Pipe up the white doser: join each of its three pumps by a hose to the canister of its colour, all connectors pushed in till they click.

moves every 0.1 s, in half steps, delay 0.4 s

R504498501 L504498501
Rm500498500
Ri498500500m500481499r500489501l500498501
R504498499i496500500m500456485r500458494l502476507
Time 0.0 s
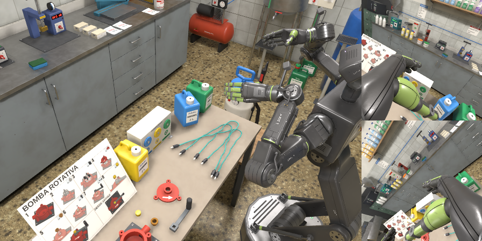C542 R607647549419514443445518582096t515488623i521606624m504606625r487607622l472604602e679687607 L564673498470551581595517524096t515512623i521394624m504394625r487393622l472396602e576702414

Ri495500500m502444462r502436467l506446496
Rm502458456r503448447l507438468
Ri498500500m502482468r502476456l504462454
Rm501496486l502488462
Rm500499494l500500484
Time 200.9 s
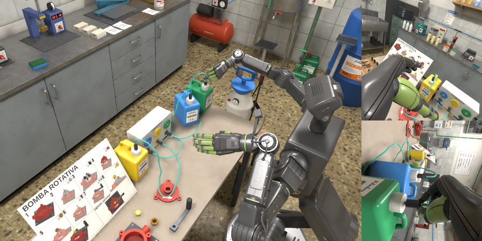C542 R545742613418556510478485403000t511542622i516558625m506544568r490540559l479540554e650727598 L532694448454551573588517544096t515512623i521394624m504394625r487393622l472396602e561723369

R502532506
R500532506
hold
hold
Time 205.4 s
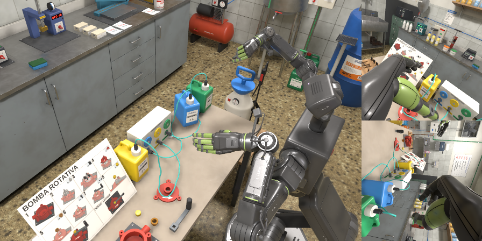C542 R580705608420558510478486403017t515524624i515569626m507544574r490540566l479539560e678714600 L531694449454551573588517544096t515512623i521394624m504394625r487393622l472396602e560723370

done
